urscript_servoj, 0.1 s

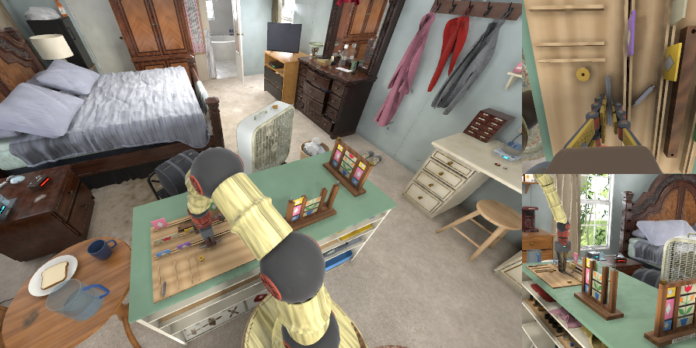R joints -4 22 39 91 0 28 -73, 564 34 42, 0 0 -100, 97 -23 0, 8. Torso joints 297. Base. Camera 44 141 953, 56 -45 -69, -63 -78 0
servoj([-0.0637, 0.3812, 0.6784, 1.5953, -0.0065, 0.4803, -1.2654])
rq_move(239)
set_torso([0.297])
set_base([0.000, 0.000, 0.0000])

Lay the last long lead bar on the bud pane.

servoj([-0.0408, 0.3221, 0.6594, 1.6296, 0.0106, 0.5283, -1.2437])
rq_move(254)
